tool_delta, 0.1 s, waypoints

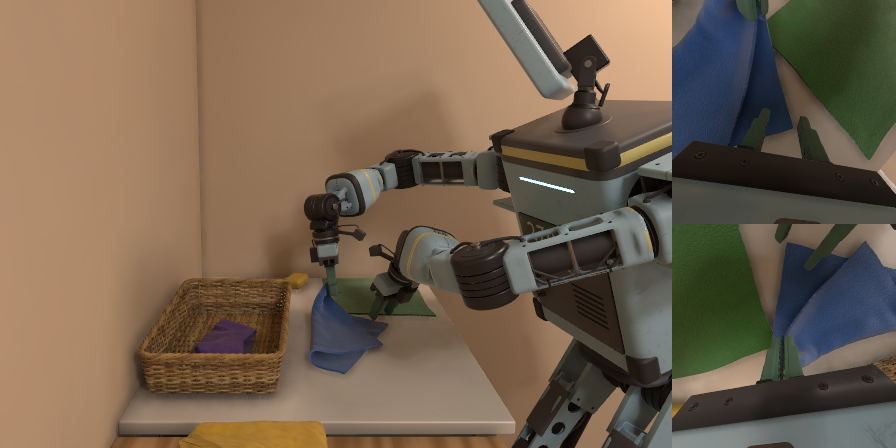R 8 466 1300, 16 98 -14, -1 -13 -99, 4. L 126 498 1247, -28 88 38, 79 -1 62, 39. Base. Camera 1337, 1 22 97, 100 -3 0

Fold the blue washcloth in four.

R500500499500500500496 L494500522500501500500 B500501500
